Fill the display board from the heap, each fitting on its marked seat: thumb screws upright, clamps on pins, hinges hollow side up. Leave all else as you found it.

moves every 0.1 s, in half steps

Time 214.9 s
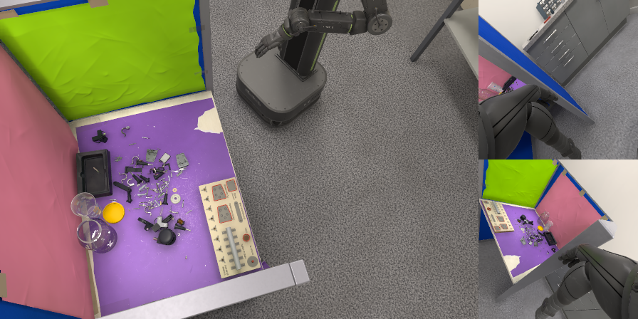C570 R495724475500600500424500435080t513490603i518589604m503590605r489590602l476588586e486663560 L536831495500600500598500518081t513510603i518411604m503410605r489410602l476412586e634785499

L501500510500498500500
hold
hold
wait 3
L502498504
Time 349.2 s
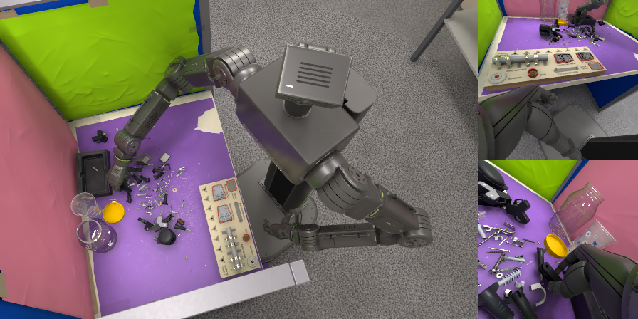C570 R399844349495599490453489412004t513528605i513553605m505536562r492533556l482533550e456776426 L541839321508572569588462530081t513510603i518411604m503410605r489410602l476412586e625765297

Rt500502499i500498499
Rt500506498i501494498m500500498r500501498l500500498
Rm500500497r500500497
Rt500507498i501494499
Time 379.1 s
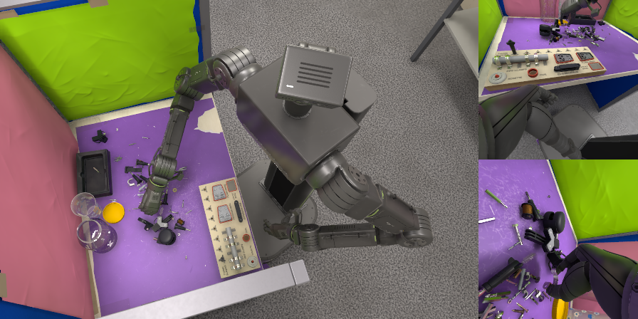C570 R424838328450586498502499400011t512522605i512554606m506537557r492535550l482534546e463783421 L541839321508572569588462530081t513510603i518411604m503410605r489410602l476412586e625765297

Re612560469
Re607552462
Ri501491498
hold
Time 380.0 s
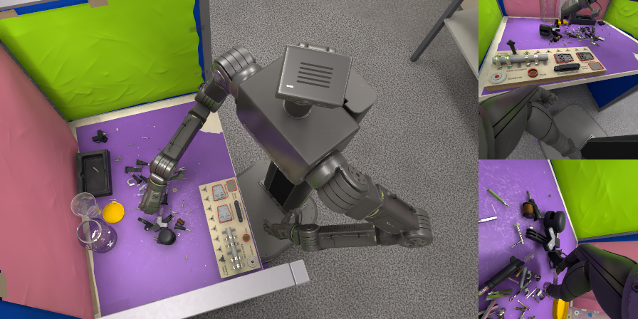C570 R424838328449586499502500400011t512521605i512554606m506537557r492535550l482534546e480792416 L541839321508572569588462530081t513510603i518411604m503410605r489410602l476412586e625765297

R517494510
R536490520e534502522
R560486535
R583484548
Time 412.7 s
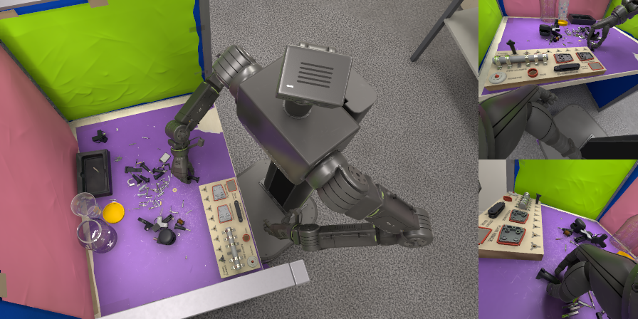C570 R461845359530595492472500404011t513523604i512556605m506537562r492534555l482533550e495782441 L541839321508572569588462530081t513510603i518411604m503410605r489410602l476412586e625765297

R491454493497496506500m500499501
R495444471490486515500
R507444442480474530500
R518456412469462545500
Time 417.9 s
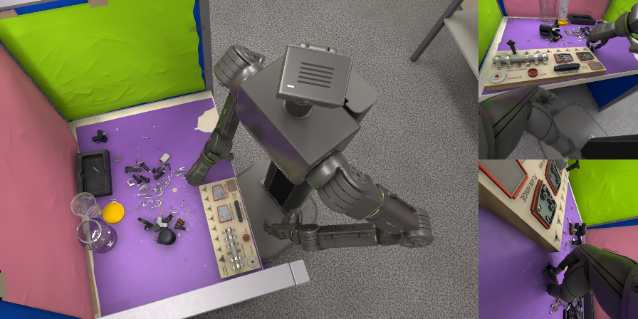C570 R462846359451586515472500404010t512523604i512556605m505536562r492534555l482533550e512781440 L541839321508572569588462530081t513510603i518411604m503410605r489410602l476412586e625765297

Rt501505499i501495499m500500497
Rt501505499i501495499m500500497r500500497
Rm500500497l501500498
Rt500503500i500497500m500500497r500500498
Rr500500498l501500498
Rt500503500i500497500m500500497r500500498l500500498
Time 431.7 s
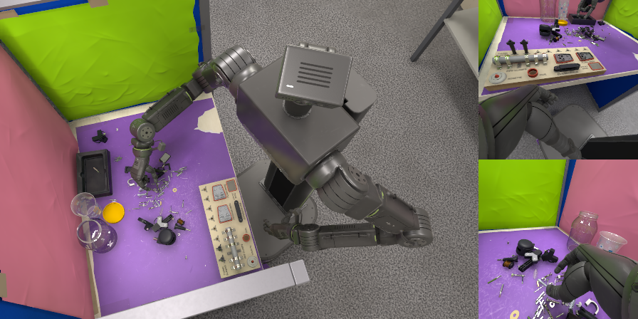C570 R429827346538586466442493419013t513521604i513557606m505536562r492534555l482532550e478785431 L541839321508572569588462530081t513510603i518411604m503410605r489410602l476412586e625765297

hold
hold
hold
R496504520500486496500
R489510539503472494500
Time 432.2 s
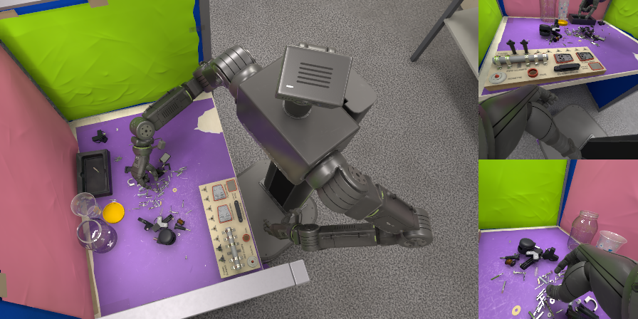C570 R429827348539586467443494418013t513521604i513557606m505536562r492534555l482532550e478785432 L541839321508572569588462530081t513510603i518411604m503410605r489410602l476412586e625765297

R483518558503458490500
R482526566503448488500e432470498
R483530562503448488500e424466493
R486530553503452490500e429468490
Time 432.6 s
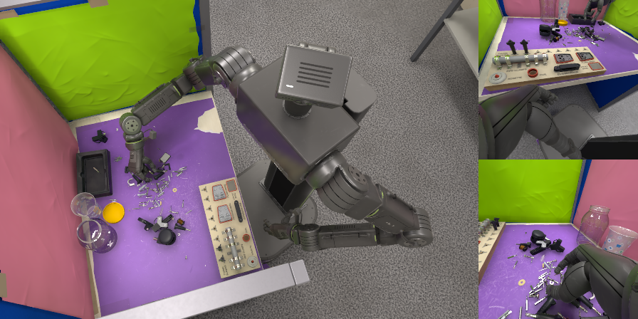C570 R427830357550584479465498406013t513521604i513557606m505536562r492534555l482532550e469781432 L541839321508572568588462530081t513510603i518411604m503410605r489410602l476412586e625765297

R490522535503468494500e449476492
hold
hold
hold
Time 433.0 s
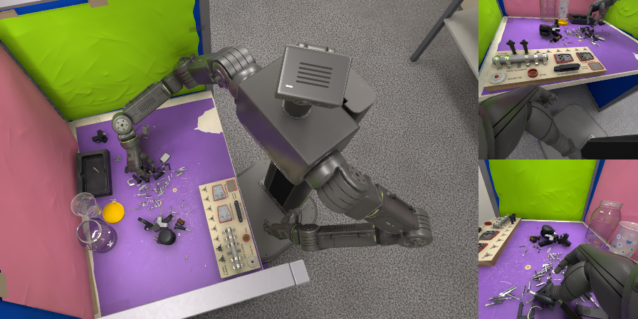C570 R426833362555583487478500402013t513521604i513557606m505536562r492534555l482532550e463778431 L541839321508572569588462530081t513510603i518411604m503410605r489410602l476412586e625765297

hold
hold
R511512505500496502500t500502500i500497500e499494508
R523528511502492504500t500507499i500493498m500500498r500500498l501501499e499492512
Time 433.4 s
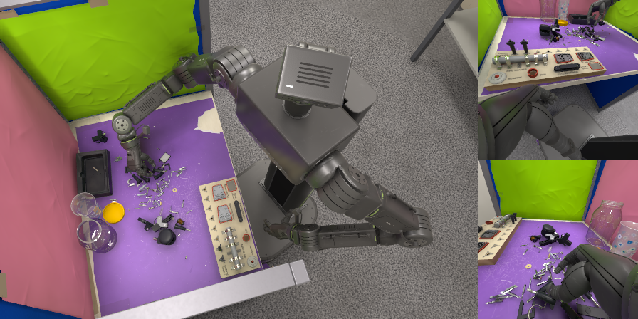C570 R426834362555583488479500402012t513522604i513556606m505536562r492534555l482532550e462777431 L541839321508572569588462530081t513510603i518411604m503410605r489410602l476412586e625765297

R530544516501490506500t500502500i500498500m500501500r499500500l501500500e503496510
R530552516501490506500i500501500m500500501r500500501
R523550511m500500501r500500501l500500501
R515544506i499502500
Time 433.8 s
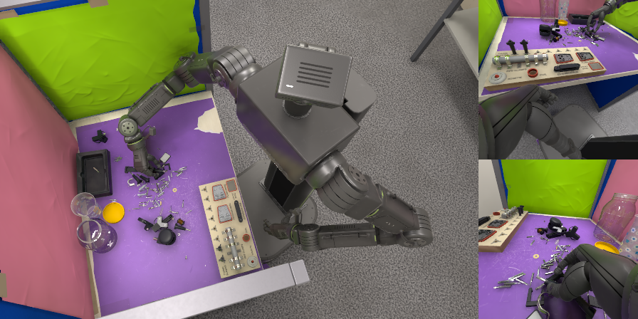C570 R430842364553584491484500401010t513524604i513555605m505537562r492534555l482533550e463777432 L541839321508572568588462530081t513510603i518411604m503410605r489410602l476412586e625765297

R508530503
hold
hold
hold
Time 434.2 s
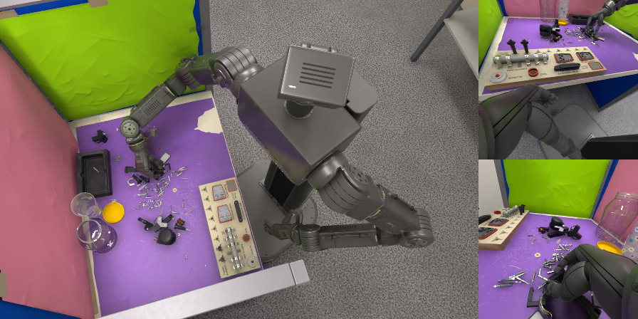C570 R431843364553585490484498401010t513523604i514556605m505537562r492534555l482533550e464778431 L542839321508572569588462530081t513510603i518411604m503410605r489410602l476412586e625765297

Ri498500501
R497514506504500500500
R496510504i497498500
Ri498497499
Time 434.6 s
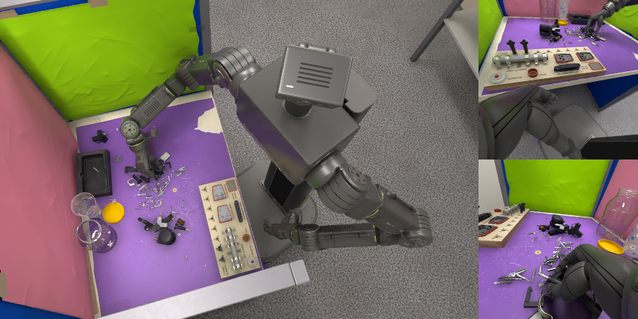C570 R431844364553584491484499401011t513523604i513557606m505536562r492534555l482533550e464779431 L541839321508572569588462530081t513510603i518411604m503410605r489410602l476412586e625765297

Rt500502500i499494499
R498502502t500504500i500493499
R498500502i501494500
Rt500504500i501494500
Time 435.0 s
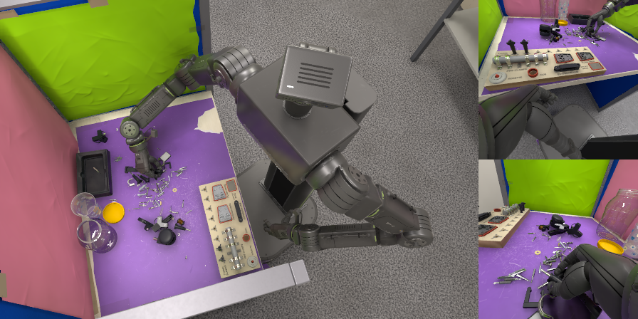C570 R431844364553585491484500401006t513527604i513554606m505536562r492534555l482533550e464779430 L541839321508572569588462530081t513510603i518411604m503410605r489410602l476412586e625765297

Rt500504500i501494500
Rt500504500i501492499
Rt500504500i501492499
Rt500504500i501492499
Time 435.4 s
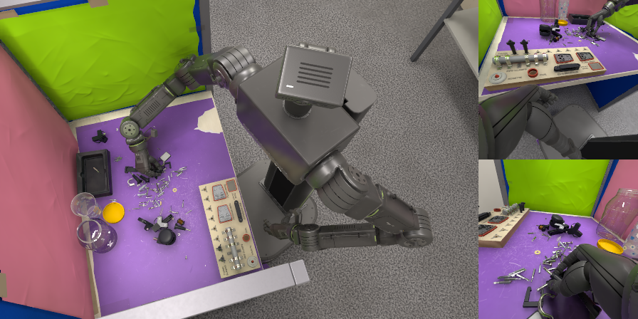C570 R431844364553585492484500401001t513529605i514549606m505536562r492534555l482533550e464779431 L541839321508572569588462530081t513510603i518411604m503410605r489410602l476412586e625765297

R500500502t500499500
R500496502t500504499i500494498l500500499
R500490502t501508497i501491496m500500498r500500498l500500498
R500480502i501493497m500500497
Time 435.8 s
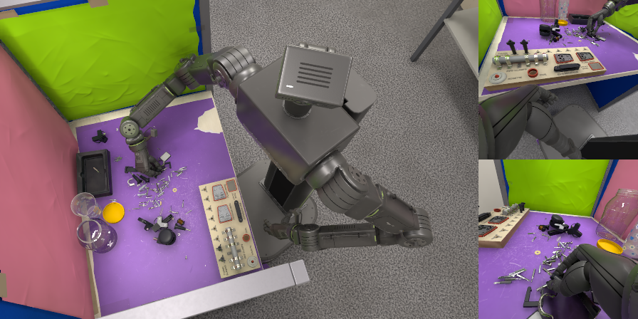C570 R431844364553585492484500401000t513530605i514546605m505537561r492534554l482533549e464778431 L541839321508572569588462530081t513510603i518411604m503410605r489410602l476412586e625765297

R500470500t501508498i501495499r500500497l501500498
R502462500m500500497l501500498
R502462500t500505499r500500498
R502470500r500501498
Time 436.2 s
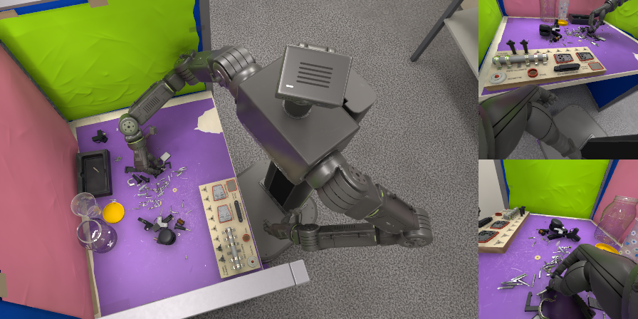C570 R431838364552585492484500401000t513531604i514547606m505537558r492534552l483533547e463776434 L541839321508572569588462530081t513510603i518411604m503410605r489410602l476412586e625765297

hold
hold
Rt501505499l500501499
hold
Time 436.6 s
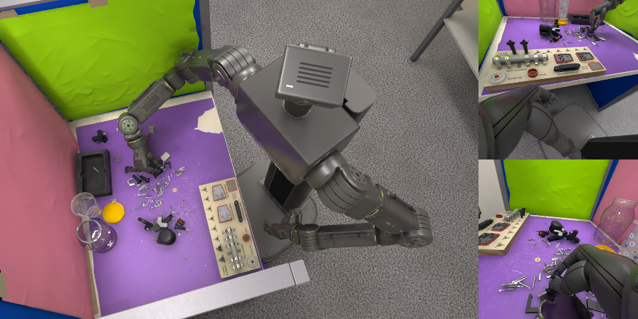C570 R431837364552585492484500401000t512531605i514546606m505537558r492535551l482533546e463776435 L541839321508572569588462530081t513510603i518411604m503410605r489410602l476412586e625765297

hold
R508500483491504507500
R517504462482508514500
R530506435471514525500
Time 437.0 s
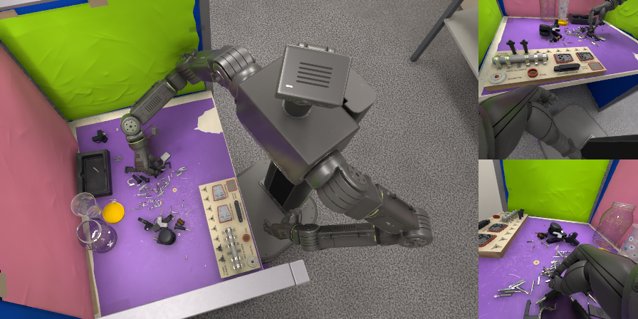C570 R432837361549586486482495402000t512531605i514546606m505537558r492535551l482534546e465777435 L541839321508572568588462530081t513510603i518411604m503410605r489410602l476412586e625765297

R540508416462518536500
R553510406454520551500
R563510407452524563500
R573510430463524576500
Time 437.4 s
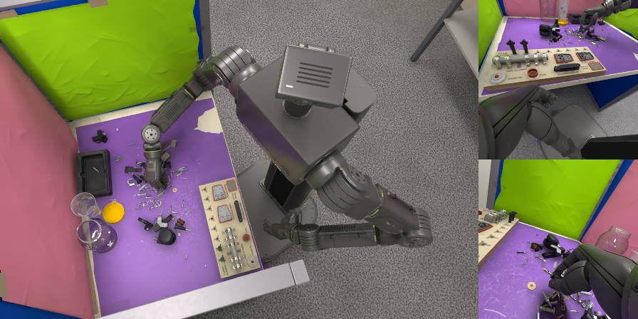C570 R439839346523590462478467408000t513531605i514546606m505537558r492535551l482534546e478783434 L541839321508572569588462530081t513510603i518411604m503410605r489410602l476412586e625765297

R577508463480524582500t502506498i501494498m500500499
R581504512511522576500t502507498e652494530
R581496550537520559500t502508497i501493497m500501498r500500499l500500499e665484521
R571490565554518524500t501507498
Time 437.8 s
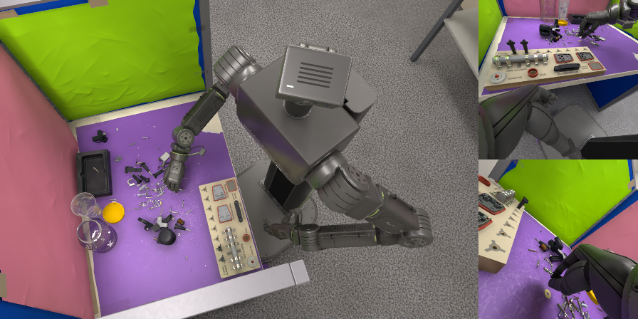C570 R451840347485593467482464409000t513532604i514546606m505537556r492535550l482534546e502785436 L541839321508572569588462530081t513510603i518411604m503410605r489410602l476412586e625765297

R557492563559516493500
R538506551554516472500m500500499
R524524535542516465500r499501499
R514534520
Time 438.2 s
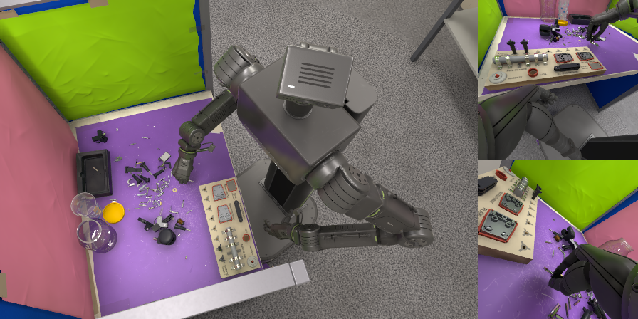C570 R457841355494600492472491404000t513532604i514546605m505537555r492535549l482534545e517785432 L541839321508572569588462530081t513510603i518411604m503410605r489410602l476412586e625765297

R507538509514506484500
R504530504i500495498
Rt500504499i500496499m500500501
Rr500500501
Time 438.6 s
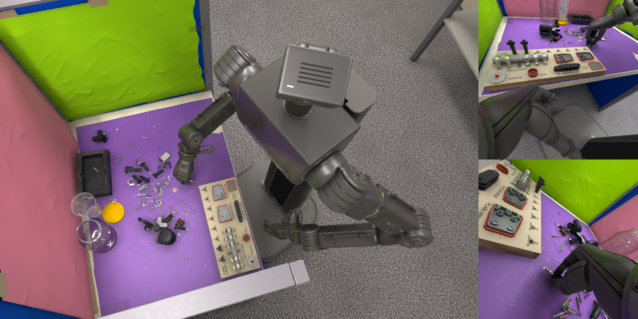C570 R458846356498600497470496405000t513532604i514546606m505537556r491535549l482534545e516787429 L541839321508572569588462530081t513510603i518411604m503410605r489410602l476412586e625765297

Rl500500501
Rm500500501
hold
Rt501503499i501496499
Rt500501500i500499500
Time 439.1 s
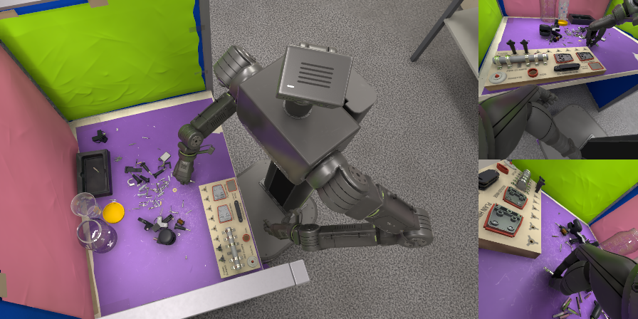C570 R458846356498600497470496405000t513532604i514547606m505537557r491535550l482534546e516787429 L541839321508572569588462530081t513510603i518411604m503410605r489410602l476412586e625765297

Rt500499500i500501500m500500499
Rt500498500i500501500
Rt500497500i500502500
Rt500497500i500502500
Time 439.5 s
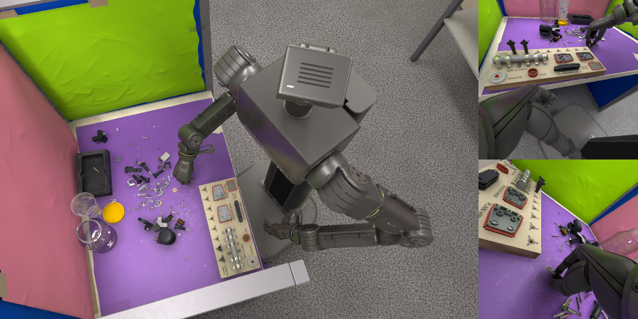C570 R458846356498600497470496405000t513531604i514548606m505537556r491535550l482534546e516787429 L541839321508572569588462530081t513510603i518411604m503410605r489410602l476412586e625765297

Rt500493500i499507499m500500501r500500501
Rt500490500i499510499m500499503r500499502l500500501
Rt500489500i499508499r500498503
Rt499491500i499503500m500499503l500500501
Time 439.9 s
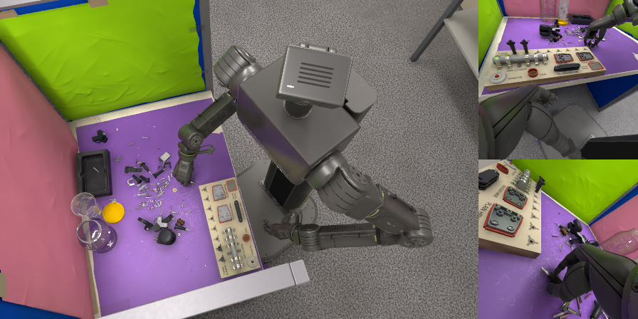C570 R458846356498600497470496405012t513522604i513557605m505536559r491534552l481534547e516787429 L541839321508572569588462530081t513510603i518411604m503410605r489410602l476412586e625765297

Rt499493500m500499503r500499503l500500501
Rm500500502l500500501
Ri500499500m500500502l500500501
Rt500499501r500501501l501500501
R500496500t500500501l501499502
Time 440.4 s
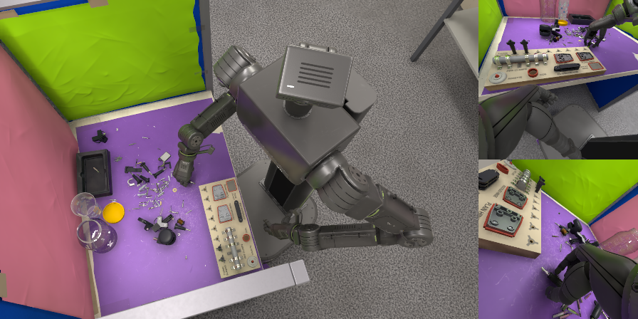C570 R458846356498600497470496405015t512518604i512556605m505536561r491534555l482534548e516787429 L541839321508572569588462530081t513510603i518411604m503410605r489410602l476412586e625765297

R504480498t500501501m500501501l501500501e499496508
R509462495498500496500t500502500l500500501e489492521
R497446494496498483500t500504500l500500501e457496525
R481442494494494465500t500504500e423502519
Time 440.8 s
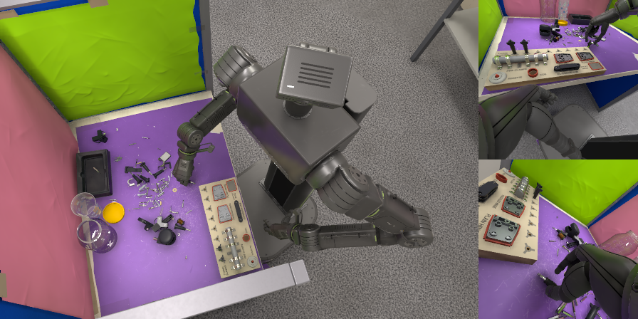C570 R459840355503600496470497405013t513520605i512556605m505537562r491534555l482533550e515786431 L541839321508572569588462530081t513510603i518411604m503410605r489410602l476412586e625765297

R461450493490490450500
R449464492489488440500
R448476494489490442500e376506493
R454482495490492450500e388498497
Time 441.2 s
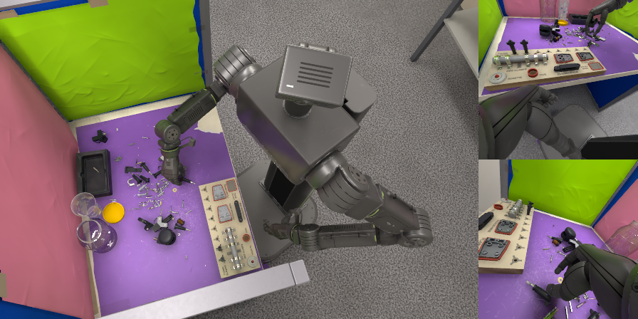C570 R453835354532595491475500403011t513523605i512556605m505537562r491534555l482533550e498788432 L541839321508572569588462530081t513510603i518411604m503410605r489410602l476412586e625765297

R468486498494494467500e421494501
R482492500496498481500e456494501
hold
hold
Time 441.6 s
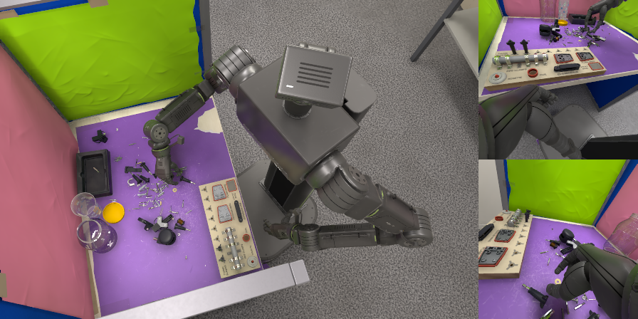C570 R450833354542590490476500403011t513523605i512556605m505537562r491534555l482533550e488787432 L541839321508572568588462530081t513510603i518411604m503410605r489410602l476412586e625765297

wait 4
R500500500
hold
hold
R514516504500506500500
R527532509500514498500
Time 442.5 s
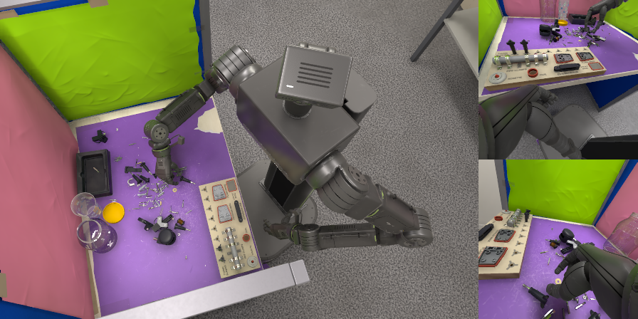C570 R451834354542590489475500403011t513523605i512556605m505537562r491534555l482533550e488787432 L541839321508572569588462530081t513510603i518411604m503410605r489410602l476412586e625765297

R539550515500520498500
R541558515500522498500
R531558512500516500500
R519552506
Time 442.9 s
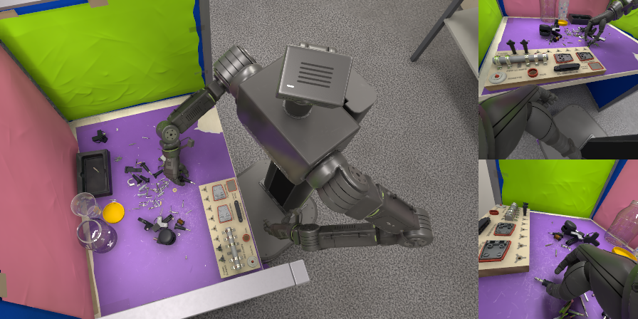C570 R456843356542590485465500406011t513523605i512556605m505537562r491534555l482533550e497787433 L541839321508572568588462530081t513510603i518411604m503410605r489410602l476412586e625765297

R510536503
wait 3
R500504500
hold
Rt499503500i500497500
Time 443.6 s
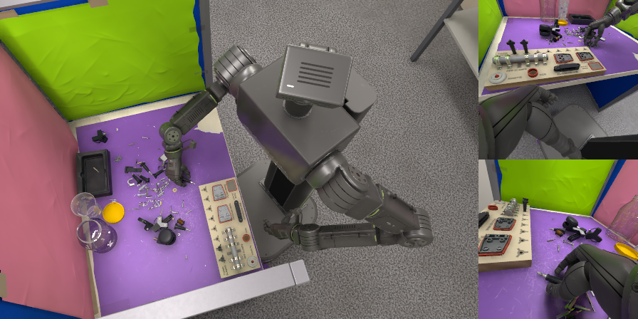C570 R457846356541590485465500406011t513523605i512556605m505537562r491534555l482533550e498788432 L541839321508572568588462530081t513510603i518411604m503410605r489410602l476412586e625765297

R500502500t499505500i500495500
hold
Rt500506500i501495500
Rt499507499i500495500
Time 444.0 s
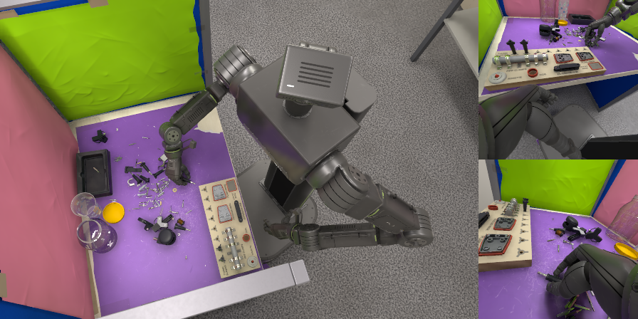C570 R457846356541590485465500406006t514525605i513551605m505537562r491534555l482533550e498787432 L541839321508572568588462530081t513510603i518411604m503410605r489410602l476412586e625765297

Rt499507499i501495500
Rt499507499i501495500
Rt499504499i501498499
R500500500t499508497i501494497m500500499r500500499l500500499
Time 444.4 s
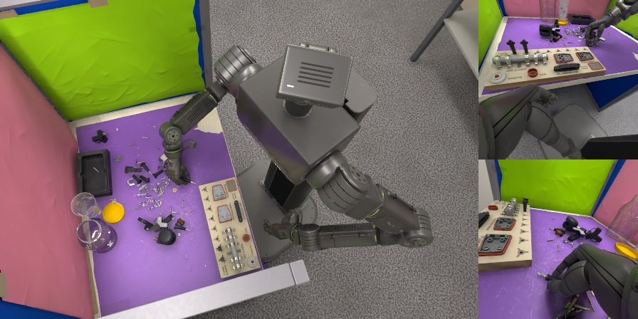C570 R457846356541590485465500406002t514528605i514548606m505537562r491534555l482533550e498787432 L541839321508572568588462530081t513510603i518411604m503410605r489410602l476412586e625765297

R500496500t499509497i501493497m500500497r500500497l500500498
R500490498i501492498l501500498
R498480500t500507498i501493498m500500497l501500498
R500470500t501505499i501494499m500500497r500500498l501500498
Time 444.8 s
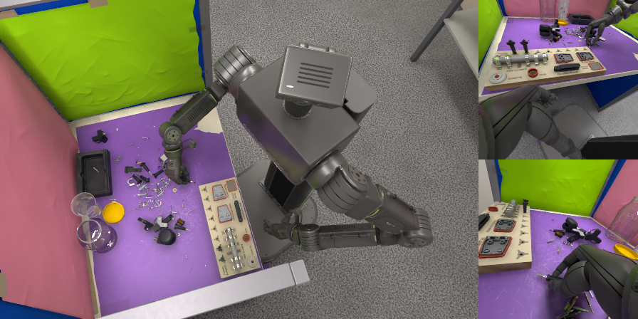C570 R457844356541590485465500407001t513529605i514548606m505537559r491534553l482533548e498787433 L541839321508572569588462530081t513510603i518411604m503410605r489410602l476412586e625765297

R500464500
R500462500r500501498
R500472500t501506498i500495498
hold
